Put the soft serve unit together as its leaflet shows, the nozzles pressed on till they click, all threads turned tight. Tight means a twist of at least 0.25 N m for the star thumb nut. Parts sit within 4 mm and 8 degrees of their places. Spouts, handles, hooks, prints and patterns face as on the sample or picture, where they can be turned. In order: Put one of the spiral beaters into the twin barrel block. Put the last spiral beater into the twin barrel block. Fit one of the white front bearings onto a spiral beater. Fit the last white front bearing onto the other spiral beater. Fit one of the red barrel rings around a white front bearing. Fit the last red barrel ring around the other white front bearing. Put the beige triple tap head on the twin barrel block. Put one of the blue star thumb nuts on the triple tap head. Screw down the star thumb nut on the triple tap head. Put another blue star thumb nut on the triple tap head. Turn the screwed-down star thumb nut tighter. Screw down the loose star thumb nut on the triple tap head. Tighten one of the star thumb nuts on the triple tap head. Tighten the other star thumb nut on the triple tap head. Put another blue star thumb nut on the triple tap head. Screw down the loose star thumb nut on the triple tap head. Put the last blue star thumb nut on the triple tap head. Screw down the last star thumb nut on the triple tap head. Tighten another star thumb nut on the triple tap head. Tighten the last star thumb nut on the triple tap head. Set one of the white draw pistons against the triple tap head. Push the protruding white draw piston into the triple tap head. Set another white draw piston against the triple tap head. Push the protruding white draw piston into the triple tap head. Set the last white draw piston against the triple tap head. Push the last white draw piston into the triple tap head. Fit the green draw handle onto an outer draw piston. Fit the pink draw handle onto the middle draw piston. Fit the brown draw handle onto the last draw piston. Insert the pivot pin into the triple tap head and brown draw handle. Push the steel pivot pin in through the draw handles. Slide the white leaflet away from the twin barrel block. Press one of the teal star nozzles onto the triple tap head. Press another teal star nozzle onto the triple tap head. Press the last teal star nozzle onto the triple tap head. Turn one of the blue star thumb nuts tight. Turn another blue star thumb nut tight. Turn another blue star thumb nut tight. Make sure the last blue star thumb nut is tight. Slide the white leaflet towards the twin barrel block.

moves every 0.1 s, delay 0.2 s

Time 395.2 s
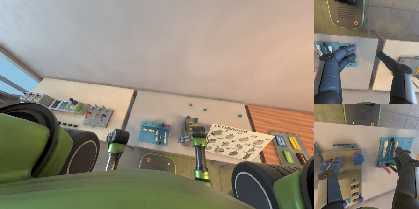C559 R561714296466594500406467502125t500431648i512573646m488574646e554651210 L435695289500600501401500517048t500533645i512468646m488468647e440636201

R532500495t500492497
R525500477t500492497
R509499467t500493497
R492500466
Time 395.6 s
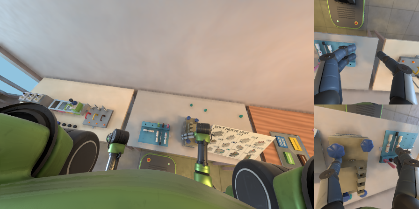C560 R569714298466594500406466499126t500428647i512573646m488574646e552652214 L435695287500600500401500517048t500533645i512468646m488468647e440636198

R478500477
R469500493
R471500504t500505502
R480500508t500508503
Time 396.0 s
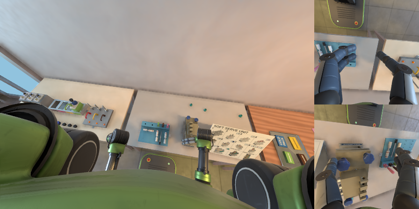C559 R567714290466594500406466500126t500419643i512573646m488574646e549650208 L435695288500600500401500517048t500533645i512468646m488468647e440636200

Rt500508503
Rt500505502
hold
R500500503
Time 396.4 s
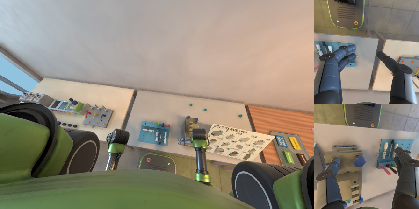C559 R561714291466594500406466501126t500427645i512573646m488574646e553650206 L435695288500600500401500517048t500533645i512468646m488468647e440636200

hold
Rt500498499
Rt500497499
hold
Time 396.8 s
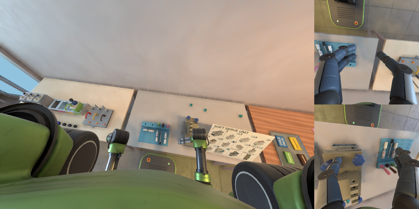C559 R561715291466594500406466500126t500429647i512573646m488574646e553650206 L435695288500600500401500517048t500533645i512468646m488468647e440636200

R500500501500500500500t500496499
hold
Rt500495498
Rt500495498
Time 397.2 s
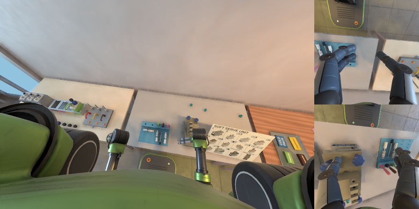C559 R561714291466594500406466500126t500429647i512573646m488574646e553650206 L435695288500600500401500517048t500533645i512468646m488468647e440636200

hold
Rt500494498
hold
Rt500494497
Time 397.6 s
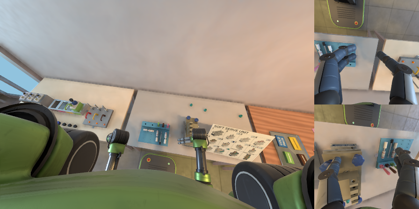C559 R561714291466594500406466500126t500428647i512573646m488574646e553650206 L435695288500600500401500517048t500533645i512468646m488468647e440636200

Rt500494497
hold
Rt500493497
hold
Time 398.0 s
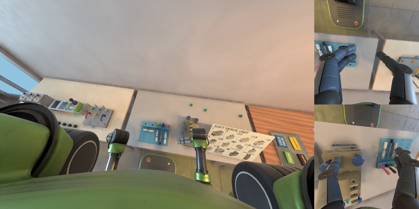C559 R561715291466594500406466500126t500427646i512573646m488574646e553650206 L435695288500600500401500517048t500533645i512468646m488468647e440636200

hold
Rt500492496
hold
hold
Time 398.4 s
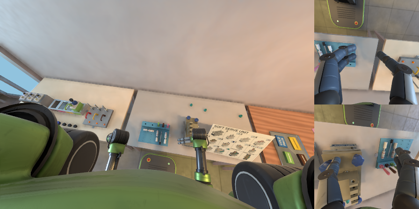C559 R561715291466594500406466500126t500427646i512573646m488574646e553650206 L435695288500600500401500517048t500533645i512468646m488468647e440636200

R498495498
R494490496500499499500t500500498i500495500m500495500
R494484498501494497500t500512500i500488500m500487500
R496481503500489495500t500515501i500488500
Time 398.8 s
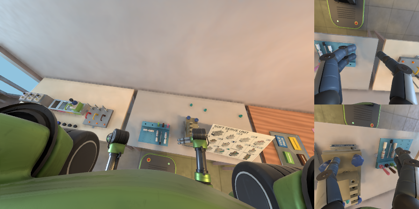C559 R560714291466594500406466500126t500424645i512573646m488573646e553650206 L435695288500600500401500517048t500533645i512468646m488468647e440636200

R500477513500484493500t500515501i500489500m500488500
R503475523500482493500t500513500i500489500m500488500
R506475532501481493500t500513500i500488500m500488500
R507478537501482494500t500513500i500488500m500488500
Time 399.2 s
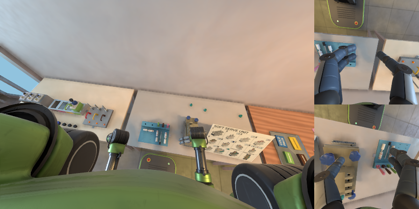C559 R559708292471596496405471489102t500440645i512559647m488559647e555650206 L435695288500600500401500517048t500533645i512468646m488468647e440636200

R507483540502482494500t500513500i500489500m500488500
R507487541502483495500t500513500i500488500m500488500
R507491542502483495500t500512500i500488500m500488500
R507494543502483495500t500512500i500488500m500488500
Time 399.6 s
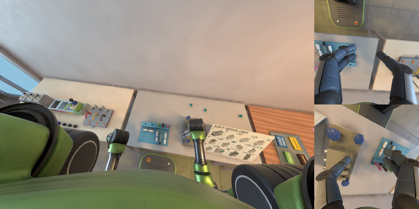C559 R562701304479597492408478469073t500455645i512545647m488545647e557653215 L435695288500600500401500517048t500533645i512468646m488468647e440636199

R507497543502483496500t500501500i500497500m500498500
R507500543502483496500t500509499i500493499m500493499
R507502543503483496500t500503500i500497500m500497500
R508504542503483496500t500504500i500495500m500495500
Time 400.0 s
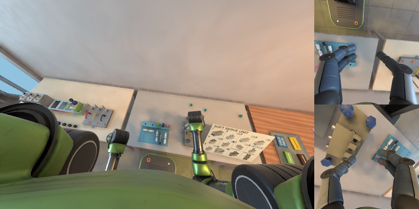C559 R564699317485598491414483452052t500465645i512535647m488534647e557655227 L435695288500600500401500517048t500533645i512468646m488468647e440636199

R509506542503483496500t500508498i500493499m500493499
R511507541503482497500t500520494i500484496m500484496
R513510539504481497500t500504499i500496499m500497499
R514514537505480497500t500494502i500503501m500504501
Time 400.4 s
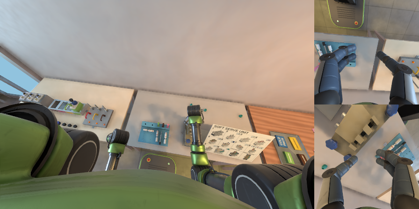C559 R567701331491599491424487436039t500472644i512529646m488528646e557655238 L435695288500600500401500517048t500533645i512468646m488468647e440636199

R515520532506480496500
R514526527506481496500
R511533518506483497500
R507537511506486497500
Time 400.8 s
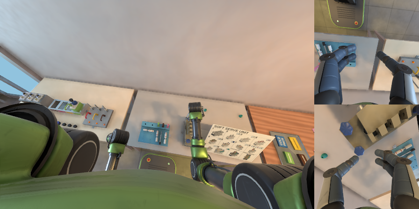C559 R572706343497600494440493420039t500472645i512528646m488528646e557654246 L435695288500600500401500517048t500533645i512468646m488468647e440636199

R504535504505491498500
R501530501
R500519499502498500500
R500510499
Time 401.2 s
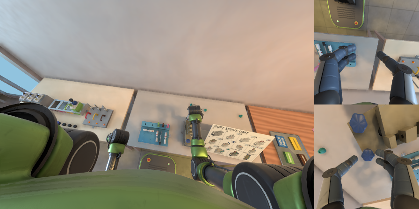C559 R574717347500600499452499412042t500470645i512529646m488529646e558654246 L435695288500600500401500517048t500533645i512468646m488468647e440636199

hold
hold
hold
hold
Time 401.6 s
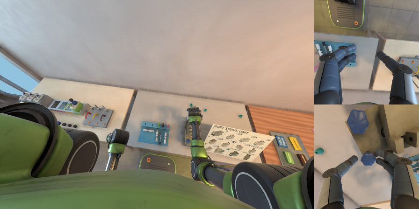C559 R574721347500600500453500412042t500470645i512529646m488529646e558654246 L435695288500600500401500517048t500533645i512468646m488468647e440636199

hold
hold
R500499499
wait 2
Rt500508500i500492500m500492500
Rt500512500i500488500m500489500
Rt500512500i500488500m500488500
R500499499t500501499i500499499m500499499
Rt500510495i500492496m500491496
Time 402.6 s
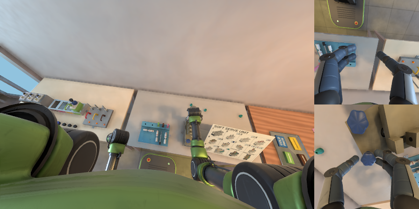C559 R574721347500600500453500412031t500476645i512524647m488525647e558654246 L435695288500600500401500517048t500533645i512468646m488468647e440636199

Rt500522488i500482492m500482492
Rt500530484i500476490m500475490
hold
R500498500500506500500t500529485i500475490m500474490
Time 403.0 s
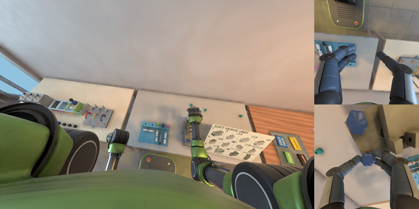C559 R574721347500600500453500412025t500480644i512521646m488522646e558654246 L435695288500600500401500517048t500533645i512468646m488468647e440636199

R500498499501517500500t500528486
R500498500501528500500
R499498500501534499500
R499498500500537499500
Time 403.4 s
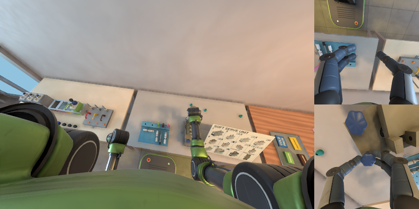C559 R574721347500600500448499415023t500481643i512520645m488522646e558654247 L435695288500600500401500517048t500533645i512468646m488468647e440636199

R499498500500538499500
R499498501500538500500
R499498501501538500500
R499498501501538499500
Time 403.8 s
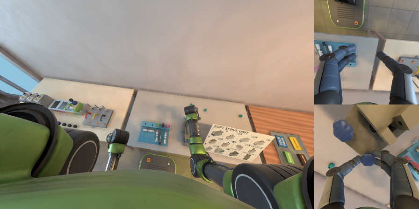C559 R574721346500600500420500441023t500481643i512520645m488522646e557654251 L435695288500600500401500517048t500533645i512468646m488468647e440636199

R499498501501538499500
R499498502500538499500
R499498502500538500500
R499498502500538500500
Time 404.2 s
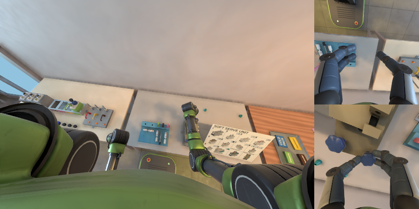C559 R574721346500600500402500478023t500481643i512520645m488522646e557653257 L435695288500600500401500517048t500533645i512468646m488468647e440636199

R499498502500538500500
R500498503500538500500
R500498503500538500500
R500498503500538500500
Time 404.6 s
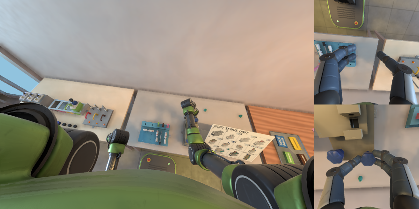C559 R574721346500600500402500520023t500481643i512520645m488522646e557651265 L435695288500600500401500517048t500533645i512468646m488468647e440636200

R500498503500538499500
R500498504500532499500
R500497504500521500500
hold
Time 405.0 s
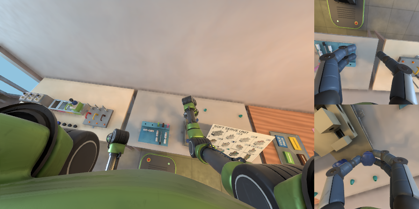C559 R574721346500600500419500558023t500480644i512520645m488521646e558648272 L435695288500600500401500517048t500533645i512468646m488468647e440636200

hold
hold
hold
R500500500500500500500
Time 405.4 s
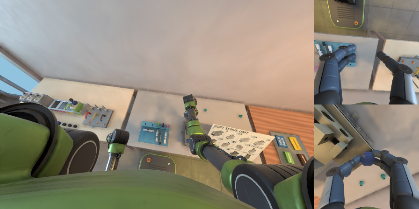C559 R574721346500600499430501572023t500480644i512520645m488521645e558647275 L435695288500600500401500517048t500533645i512468646m488468647e440636199

hold
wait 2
R500500500
hold
hold
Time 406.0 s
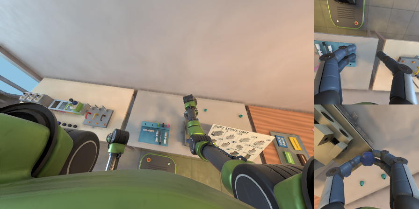C559 R574721346500600500431501572023t500480644i512520645m488521645e558647275 L435695288500600500401500517048t500533645i512468646m488468647e440636199

hold
Rt500528486i500478491m500477491
R501499501t500514495i500489497m500488497
R501497503t500499500i500500501m500500501
R501497504t500498500i500501500m500501500
R501497504501500500500t500498500i500503500m500503500
Rt500498499i500504499m500504499
Rt500496500i500506500m500505500
Rt500494500i500506500m500505500
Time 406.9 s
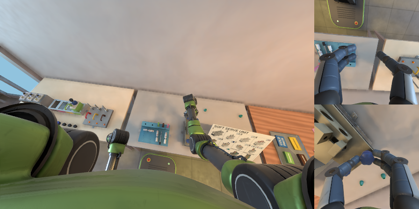C559 R574721346500600500431501572029t500476644i512522646m488522646e559646275 L435695288500600500401500517048t500533645i512468646m488468647e440636199

Rt500494502m500504501
Rt500497501
Ri500501501
hold
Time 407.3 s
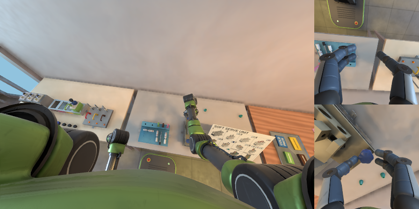C560 R574721347500600500431500572040t500471645i512528646m488527646e558646275 L435695288500600500401500517048t500533645i512468646m488468647e440636199

hold
R500499499
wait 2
R500499498500496500500
R500499499500479500500
R500499499500460500500
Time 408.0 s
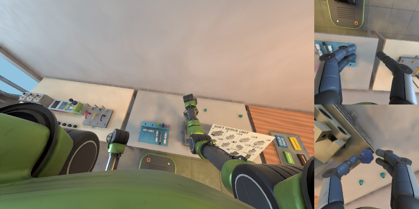C560 R574720347500600500431500572042t500470645i512529647m488529647e558646275 L435695288500600500401500517048t500533645i512468646m488468647e440636199

R500500499500445500500
R500499498500437500500
R500499498500435499500
R501499498500434499500
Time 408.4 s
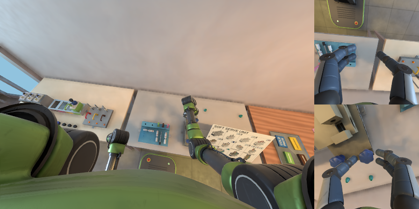C560 R574721347499600500407499537042t500470645i512529647m488529647e557649270 L435695287500600500401500517048t500533645i512468646m488468647e440636199

R501499498500434499500
R501499498501434500500
R501499499501434500500
R501499499502437499500
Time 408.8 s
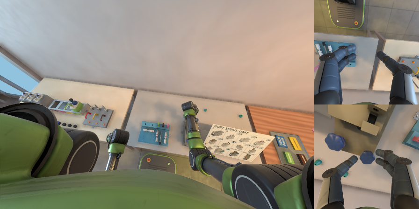C559 R574721347499600499406499466042t500470645i512529647m488529647e557652257 L435695288500600500401500517048t500533645i512468646m488468647e440636199

R501498500502454499500
R501498500502474499500
hold
hold
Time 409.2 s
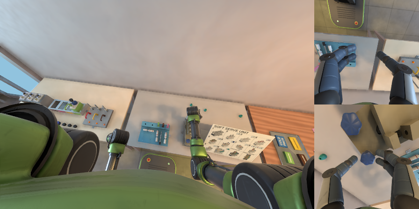C559 R574720347500600499444499417042t500470645i512529647m488529647e557654248 L435695288500600500401500517048t500533645i512468646m488468647e440636199

hold
hold
Rt500508500i500491500m500492500
Rt500511500i500487500m500488500
Rt500512500i500487500m500488500
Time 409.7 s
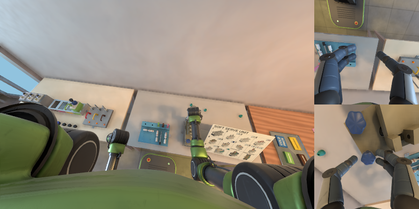C559 R574720347500600500449500414042t500470645i512529647m488529647e558654246 L435695288500600500401500517048t500533645i512468646m488468647e440636199

Rt500502499i500498499m500498499
Rt500510495i500491495m500491496
Rt500522488i500481491m500481491
Rt500529484i500475489m500475489
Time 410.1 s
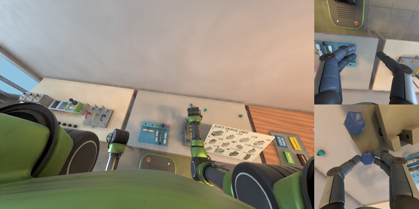C559 R574720347500600500449500414027t500478646i512522648m488522648e558654246 L435695288500600500401500517048t500533645i512468646m488468647e440636199

Rt500527486i500476490m500476490
R500498500500506500500t500528486i500474490m500474490
R500498500500516500500i500474489
R500498500500526500500
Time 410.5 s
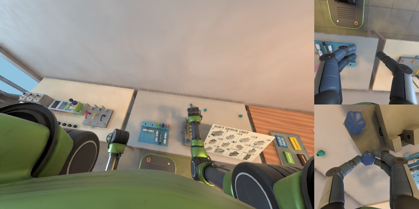C560 R574721346500600500449500414023t500481643i512521646m488521646e557654246 L435695288500600500401500517048t500533645i512468646m488468647e440636199

R500498500501533499500
R500498500501536499500
R500498500501537499500
R500498501501537499500
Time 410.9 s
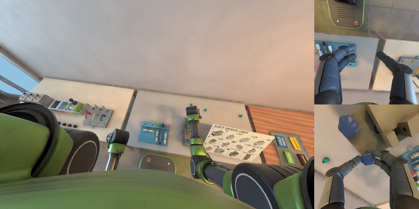C559 R574721346499600499431499428023t500481643i512521646m488521646e557654249 L435695288500600500401500517048t500533645i512468646m488468647e440636199

R500498501500537499500
R500498501500537499500
R500498501500537500500
R500498501500537500500
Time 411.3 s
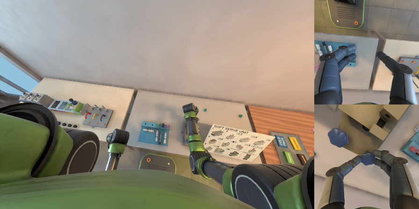C559 R574721346500600500408500461023t500481643i512521646m488521646e557653254 L435695288500600500401500517048t500533645i512468646m488468647e440636199

R500498502500536499500
R500498502500536499500
R500498502500537499500
R500498502501537499500
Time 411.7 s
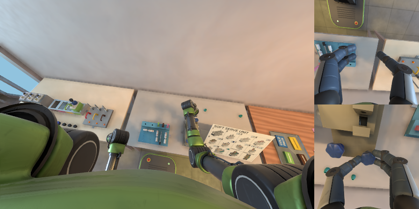C559 R574721346499600499400499500023t500481643i512521646m488521646e557652261 L435695288500600500401500517048t500533645i512468646m488468647e440636199

R500498503500537499500
R500498503500537500500
R500498503500537500500
R501498503500531500500
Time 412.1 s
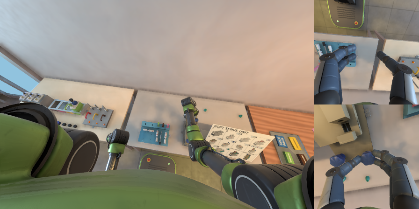C559 R574721346500600500408500539023t500480643i512520646m488521646e557649269 L435695288500600500401500517048t500533645i512468646m488468647e440636200

R501498503500520499500
hold
hold
hold
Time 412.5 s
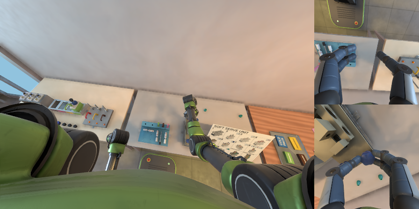C559 R574721346500600500427500568023t500480643i512520646m488520646e558647274 L435695288500600500401500517048t500533645i512468646m488468647e440636199

hold
hold
hold
hold
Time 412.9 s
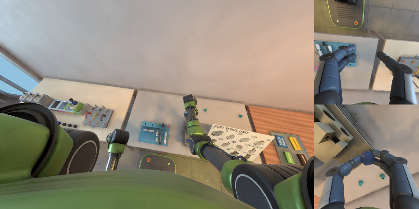C559 R574721346500600499429501570023t500480644i512520646m488520646e558647275 L435695288500600500401500517048t500533645i512468646m488468647e440636200

hold
R500500500500500500500
hold
hold
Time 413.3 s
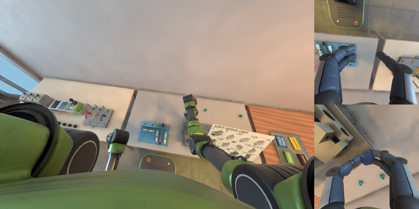C559 R574721346500600499429501570023t500480644i512520646m488520646e558647275 L435695288500600500401500517048t500533645i512468646m488468647e440636200

hold
hold
hold
hold
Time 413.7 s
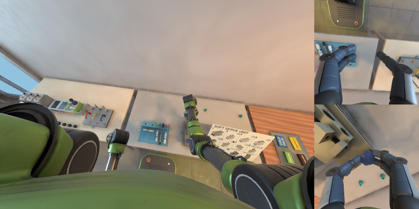C559 R574721346500600499429501570023t500480643i512520646m488520646e558647274 L435695288500600500401500517048t500533645i512468646m488468647e440636199

hold
Rt500525489i500479492m500478492
R501499501t500511496i500491497m500491497
R501498503t500499500i500501500m500501500
